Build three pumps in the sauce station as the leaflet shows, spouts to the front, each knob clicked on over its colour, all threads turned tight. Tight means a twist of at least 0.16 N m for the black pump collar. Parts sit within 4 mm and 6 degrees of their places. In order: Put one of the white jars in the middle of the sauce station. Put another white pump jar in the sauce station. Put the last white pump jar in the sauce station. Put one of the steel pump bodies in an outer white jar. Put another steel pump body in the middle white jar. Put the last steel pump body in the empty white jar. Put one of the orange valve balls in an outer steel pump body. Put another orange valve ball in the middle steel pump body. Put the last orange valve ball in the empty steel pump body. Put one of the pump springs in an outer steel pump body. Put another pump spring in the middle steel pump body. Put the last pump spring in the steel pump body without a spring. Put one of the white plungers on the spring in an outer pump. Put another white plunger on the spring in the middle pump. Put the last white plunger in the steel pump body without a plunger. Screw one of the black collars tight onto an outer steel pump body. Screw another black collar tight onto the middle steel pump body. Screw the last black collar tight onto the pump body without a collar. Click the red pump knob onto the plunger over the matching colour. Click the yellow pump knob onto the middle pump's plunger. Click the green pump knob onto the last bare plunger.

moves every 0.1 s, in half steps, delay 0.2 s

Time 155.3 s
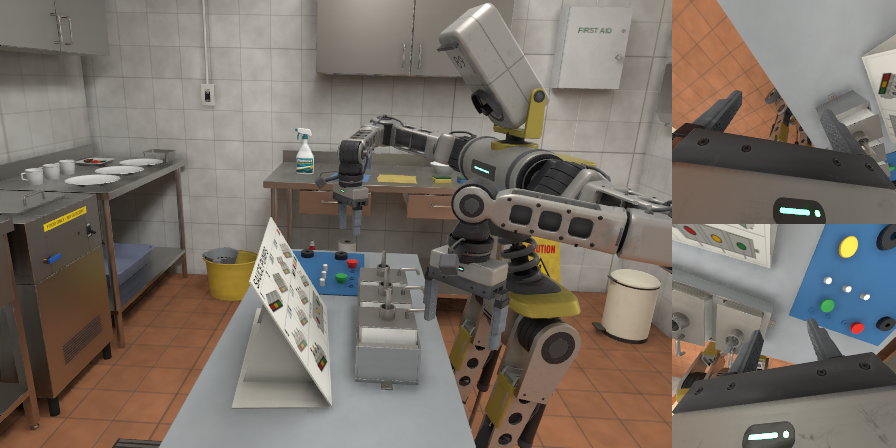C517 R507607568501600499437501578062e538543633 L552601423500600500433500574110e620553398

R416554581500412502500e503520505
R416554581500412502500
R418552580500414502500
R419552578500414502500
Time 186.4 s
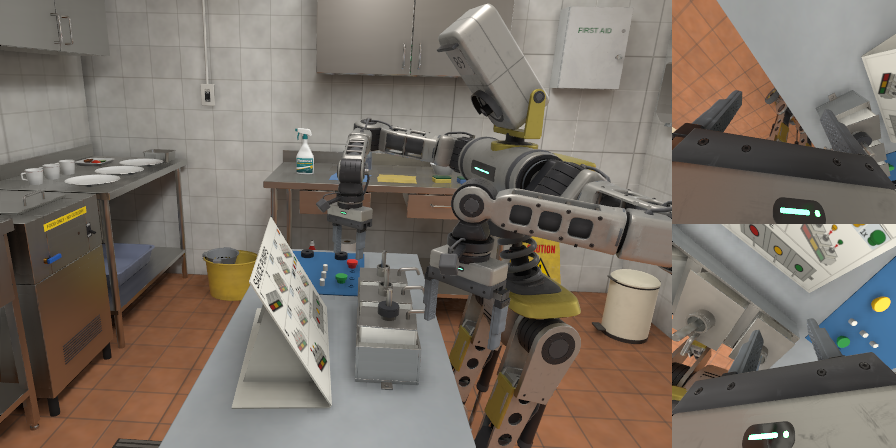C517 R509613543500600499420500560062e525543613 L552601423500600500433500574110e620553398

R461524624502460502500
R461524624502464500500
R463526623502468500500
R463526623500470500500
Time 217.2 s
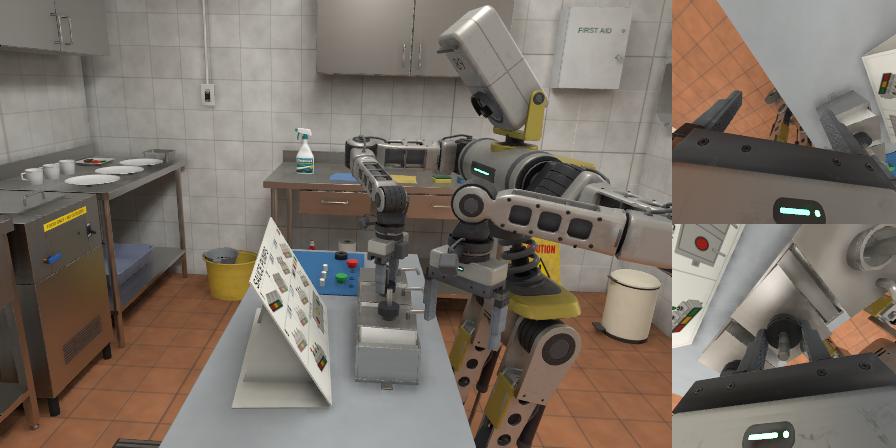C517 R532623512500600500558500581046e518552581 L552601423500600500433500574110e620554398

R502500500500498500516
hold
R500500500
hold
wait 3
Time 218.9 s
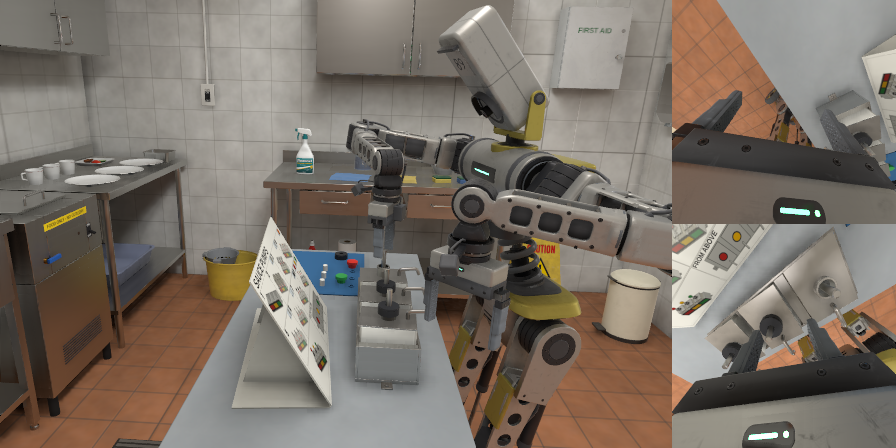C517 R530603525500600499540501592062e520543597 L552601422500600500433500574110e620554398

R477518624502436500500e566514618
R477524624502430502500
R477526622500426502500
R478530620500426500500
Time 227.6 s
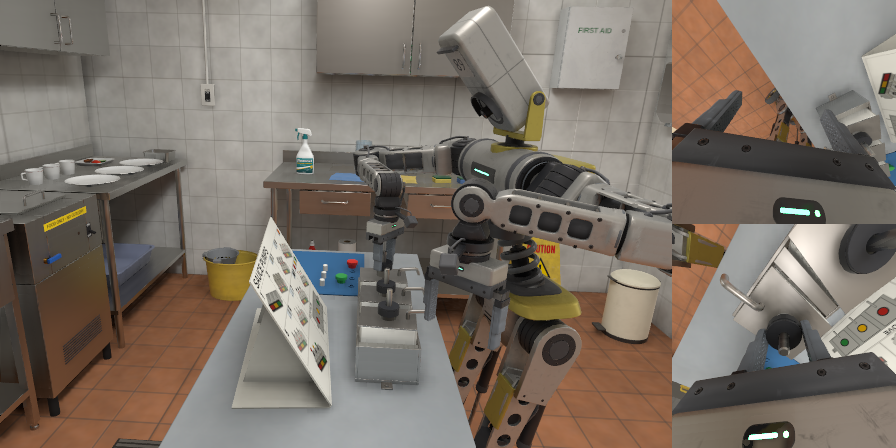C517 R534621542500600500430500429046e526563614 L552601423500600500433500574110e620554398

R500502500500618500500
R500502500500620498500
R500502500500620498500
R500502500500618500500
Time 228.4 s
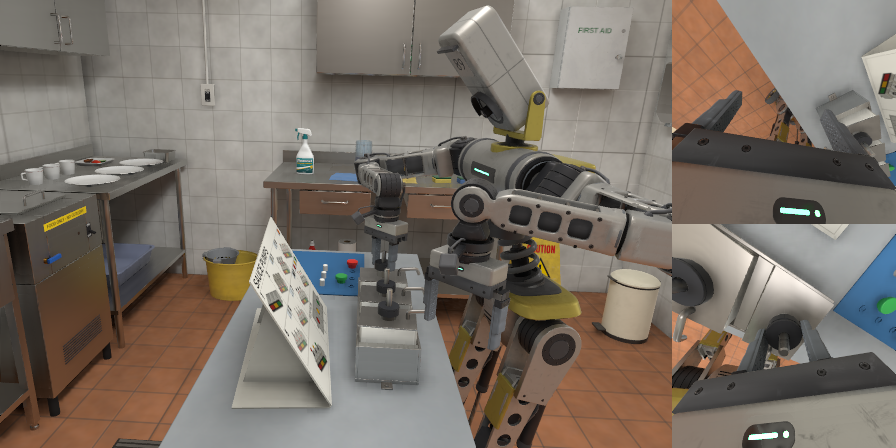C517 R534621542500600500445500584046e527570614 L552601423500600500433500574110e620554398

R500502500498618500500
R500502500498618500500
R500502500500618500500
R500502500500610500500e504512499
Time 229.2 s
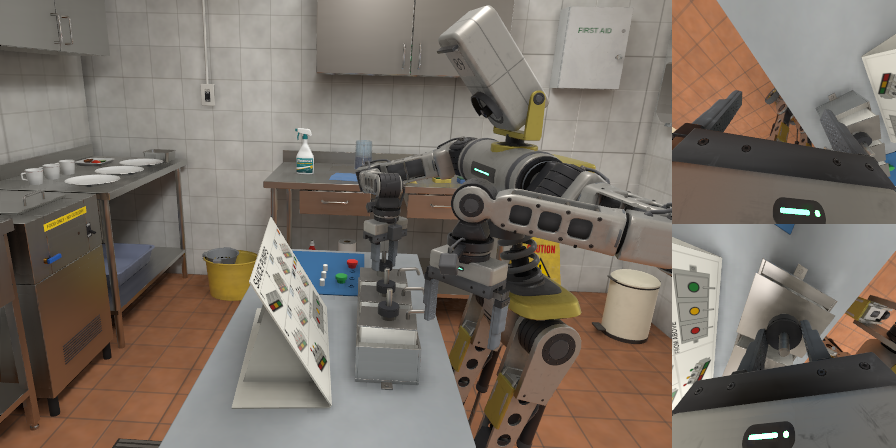C517 R534621542500600500581500558046e528575613 L552601423500600500433500574110e620554398

R500500500500500500510
R500500500500500500507
hold
hold
R500500500498474500500
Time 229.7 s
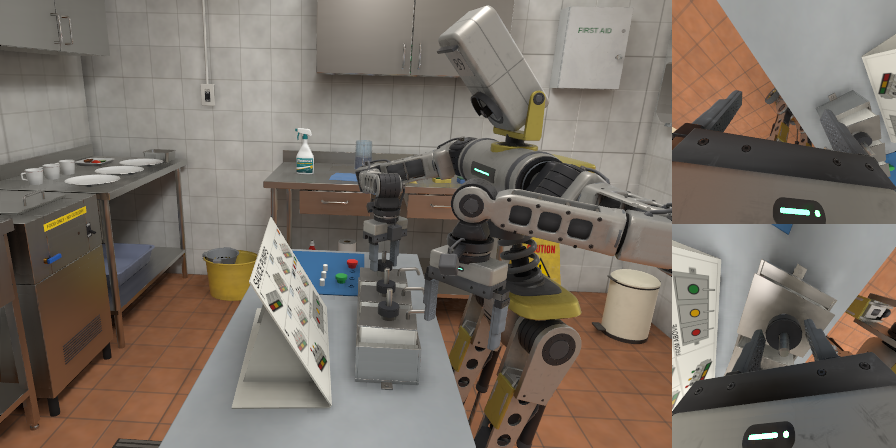C517 R534621542500600501582499558056e528575613 L552601423500600500433500574110e620554398

R500500500498426500500
R500500500500392500500
R500500500500382500500
R500500500500382500500
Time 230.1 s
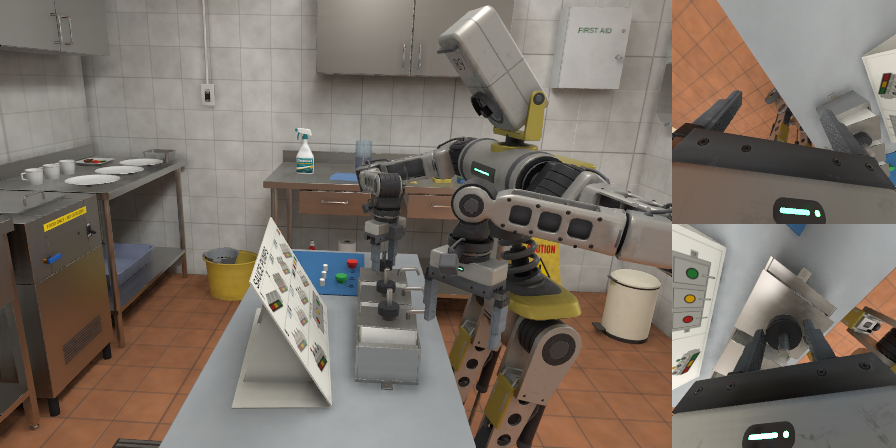C517 R534621542500600500564500577053e528574613 L552601423500600500433500574110e620554398

R500500500500382500500
R500500498500382500500e494480499
R500500500500382500500
R500500500498382500500
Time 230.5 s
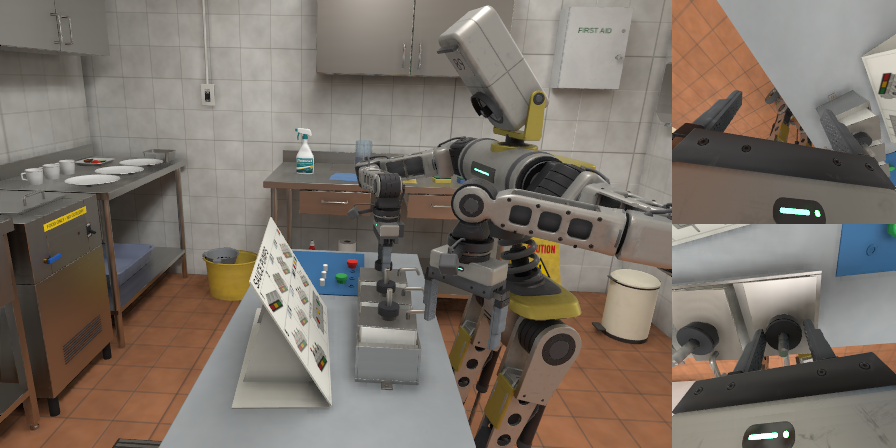C517 R534621542500600500470500595053e527570613 L552601423500600500433500574110e620554398

R500500500498382500500
R500498500500382500500
R500498500500382500500
R500500500500382500500e496482501
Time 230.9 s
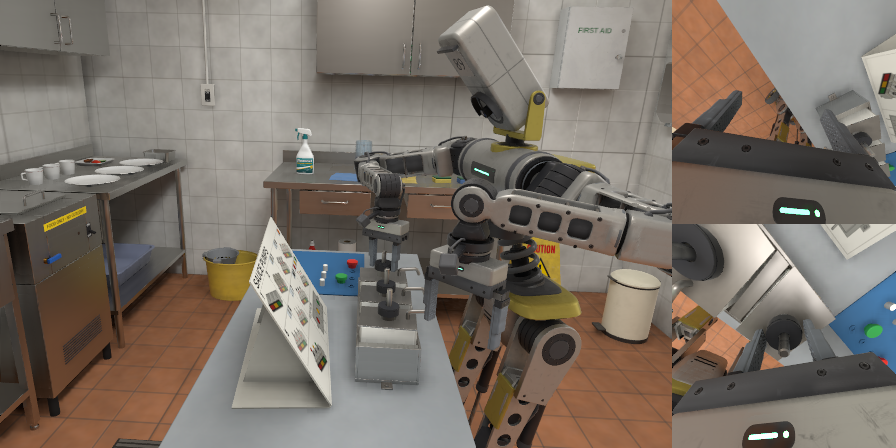C517 R534621542500600500412500547053e527568614 L552601423500600500433500574110e620554398

R500500500500382500500
R500500500500382500500
R500500500500382500500
R500500500500382500500
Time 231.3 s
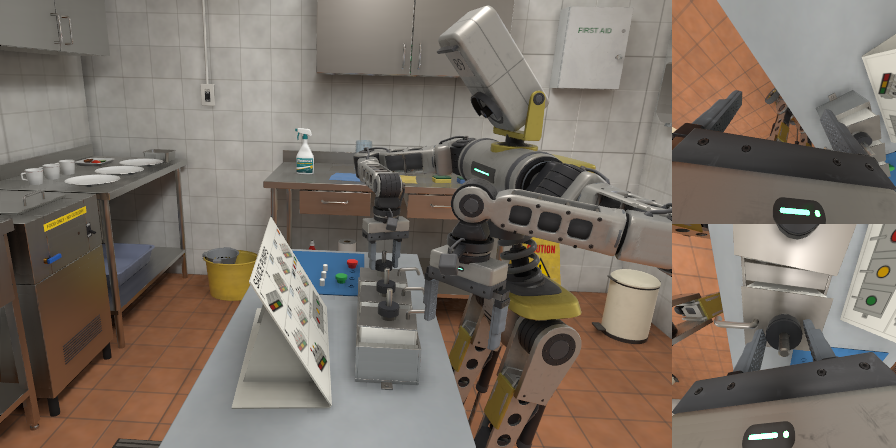C517 R534621542500600500408500461053e526565613 L552601423500600500433500574110e620554398

R500500500500382500500
R500500500500382500500
R500500500500382500500e497484497
R500500500500382500500
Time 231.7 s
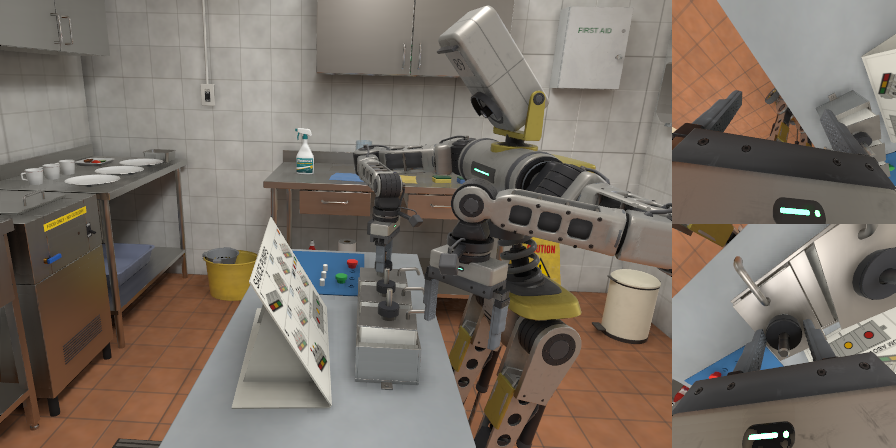C517 R534621542500600500472500404053e525563613 L552601423500600500433500574110e620554398

R500500500500382500500
R500500500500410500487
R500500500500456500500
hold
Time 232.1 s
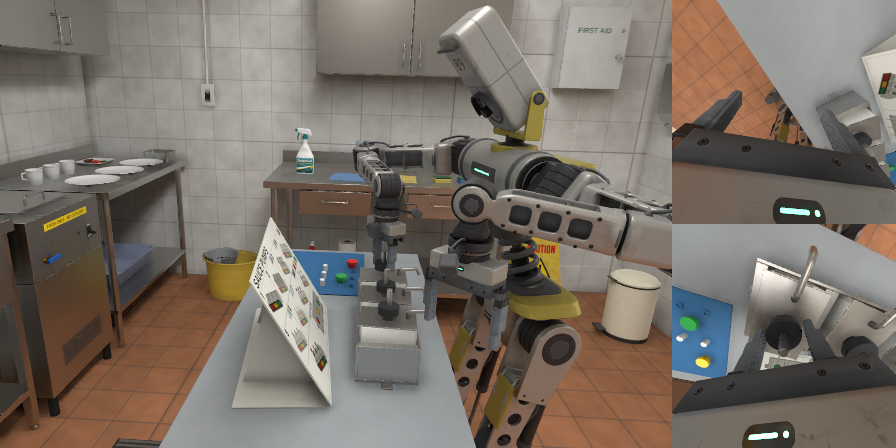C517 R534621542500600500557500418053e525560613 L552601423500600500433500574110e620554398

hold
R500500500500528500494
R500500500500574500500
R500500500500606500500e500504502
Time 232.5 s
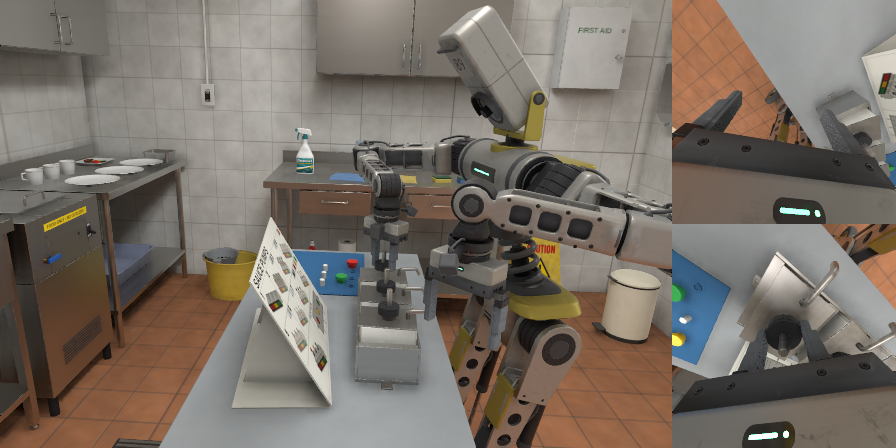C517 R534621542500600500570500429045e525560613 L552601423500600500433500574110e620554398

R500500500500616500500
R500500500500618500500
R500500500500618500500
R500500498500618500500
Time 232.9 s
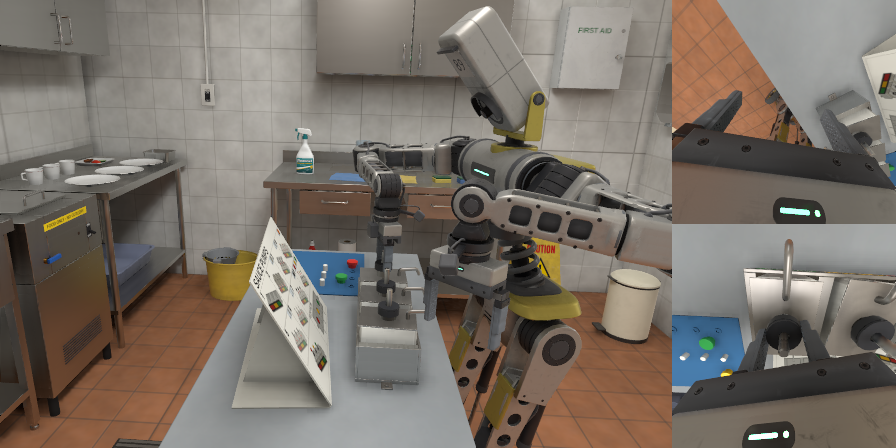C517 R534621542500600500511500401045e525561613 L552601423500600500433500574110e620555398

R500500498500618500500
R500500500500620500500
R502500500500620500500e502510502
R502500500500618500500
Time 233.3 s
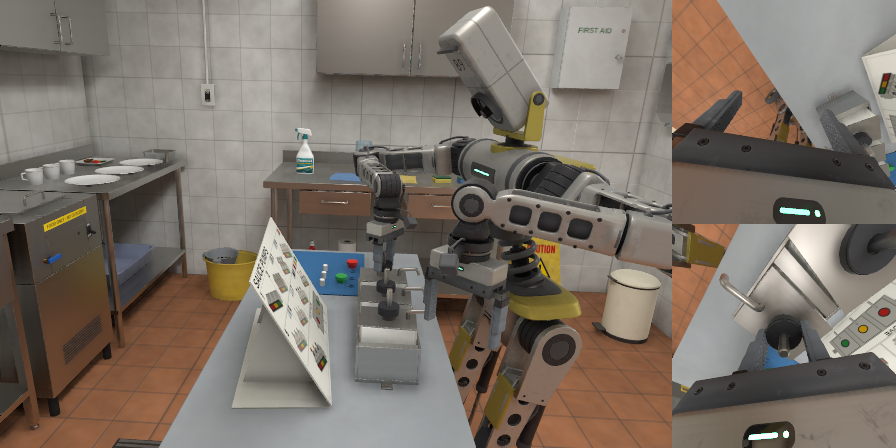C517 R534621542500600500422500437045e526565613 L552601423500600500433500574110e620554398

R500500500500618500500
R500500500500618500500
R500500500500618500500
R502500498500618500500e502512498
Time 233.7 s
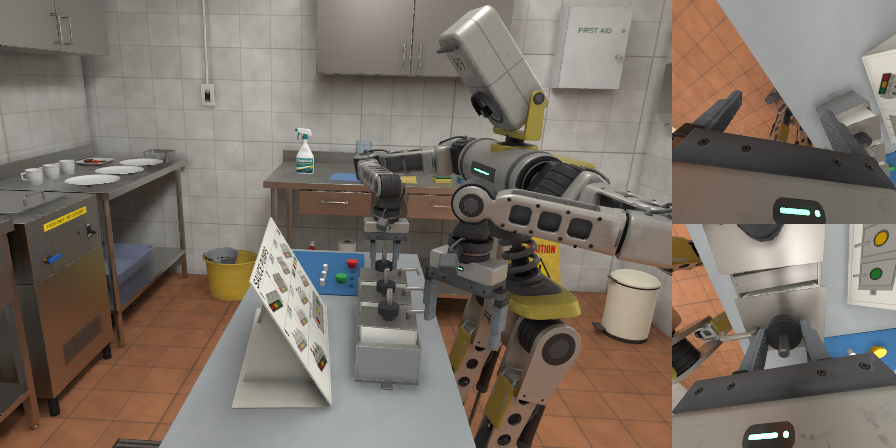C517 R534621542500600500401500510045e526567613 L552601423500600500433500574110e620554398

R502500498500618500500
R500500500500618500500
R500500500500618500500
R500500500500618500500e502510500
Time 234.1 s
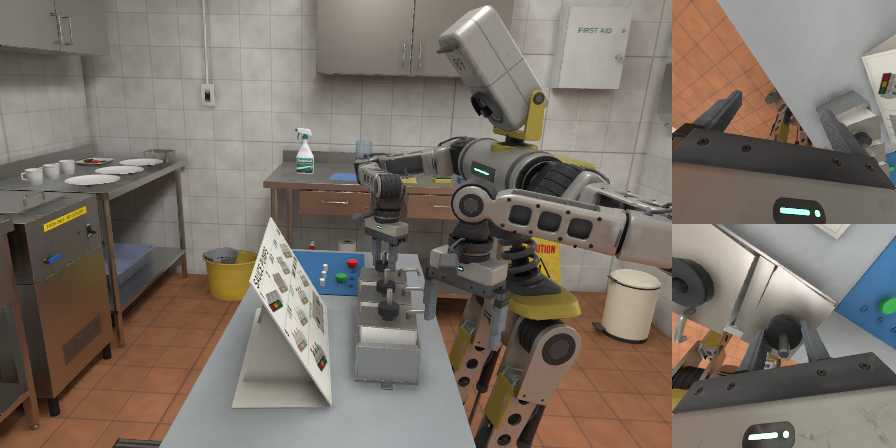C517 R534622541500600500455500589045e527571613 L552601423500600500433500574110e620554398

R500500500500618500500
R500500498500618500500
R502500498500618500500
R500500500500592500500
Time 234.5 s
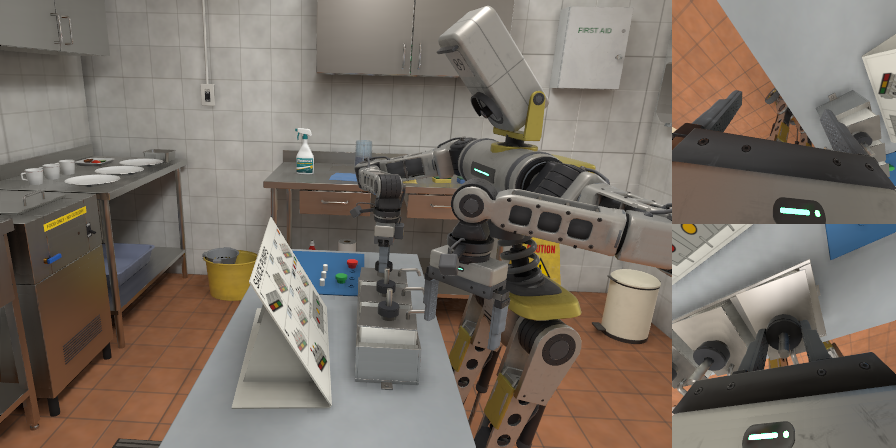C517 R534622541500600500530500595045e528573613 L552601423500600500433500574110e620554398

R500500500500544500500
R500500500500512500500
hold
hold
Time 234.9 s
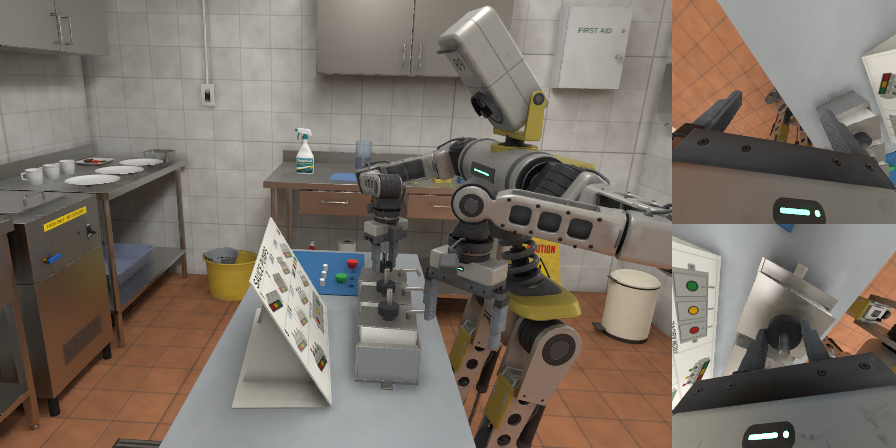C517 R534622541500600500581500559045e528576612 L552601423500600500433500574110e620554398

R500500500500500500510
R500500500500500500508
hold
hold
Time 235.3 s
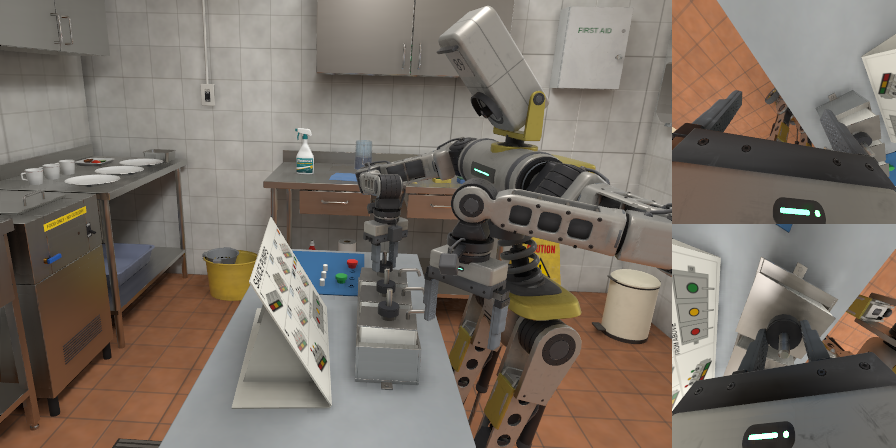C517 R534622541500600500582500558055e528576612 L552601423500600500433500574110e620554398

R500500500500472500500
R500500500500426500500
R500500500500394500500
R500500500500384500500e495478503
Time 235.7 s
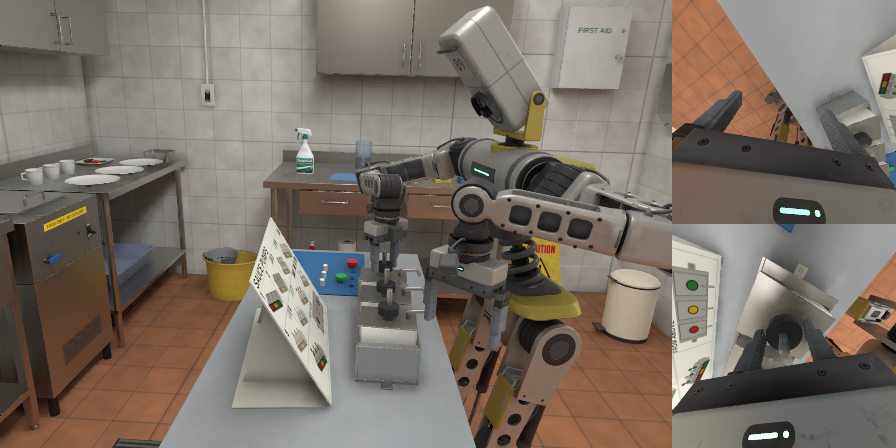C517 R534622541500600500577500564053e528576612 L552601423500600500433500574110e620554398

R500500500500382500500
R500500500500382500500
R500500500500382500500
R500500500498382500500
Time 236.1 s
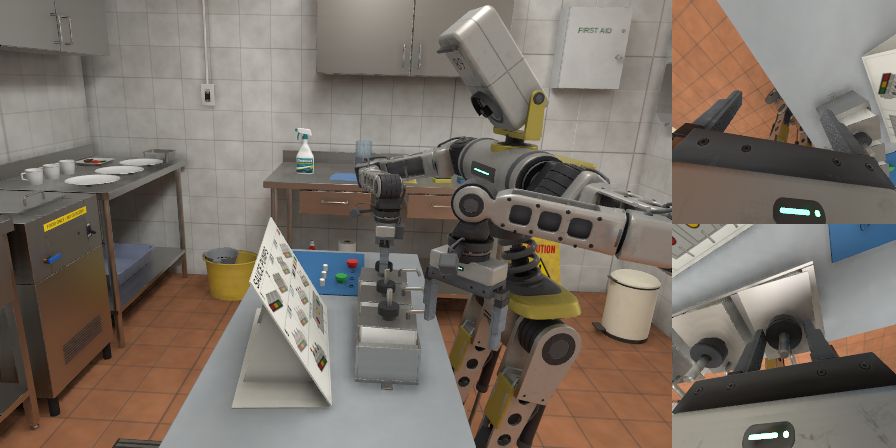C517 R534622541500600500504500600053e527572613 L552601423500600500433500574110e620554398

R502500500500382500500
R500500500500382500500
R500500500500382500500e496482499
R500500500500382500500
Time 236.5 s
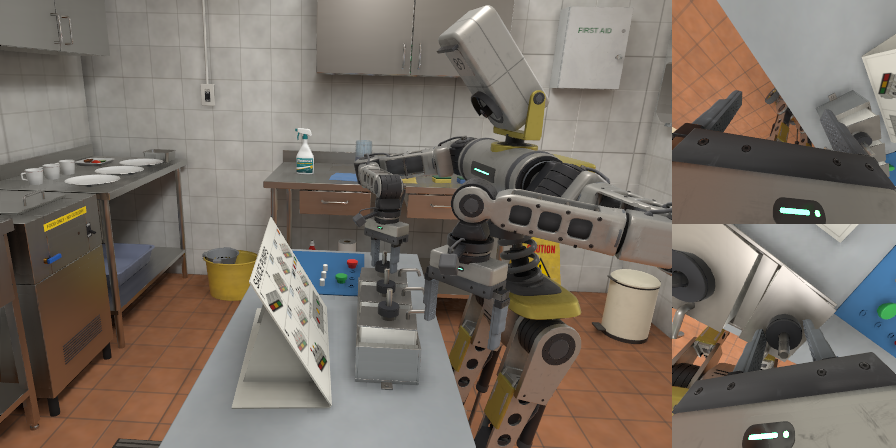C517 R534622541500600500425500566053e527569613 L552601423500600500433500574110e620554398

R500498500500382500500
R500498498500382500500
R500500500500382500500
R500502500500382500500
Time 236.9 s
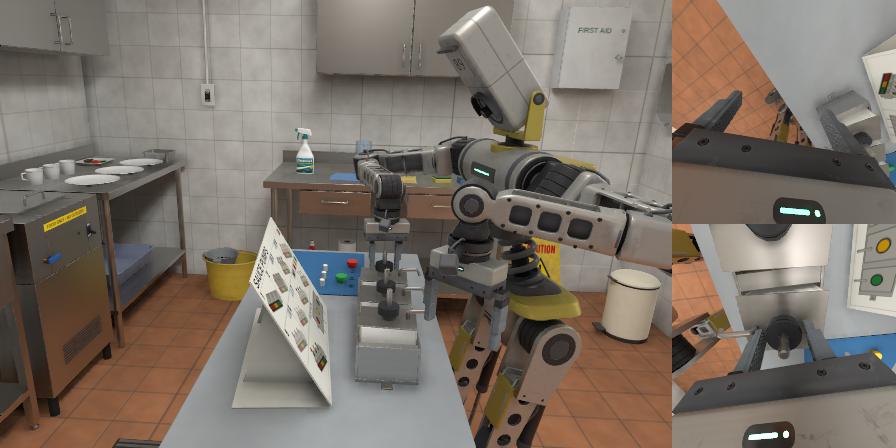C517 R534622541500600500402500483053e526566613 L552601423500600500433500574110e620554398

R500500500500382500500e497482503
R500500500500382500500
R500500500500382500500
R500500500500382500500
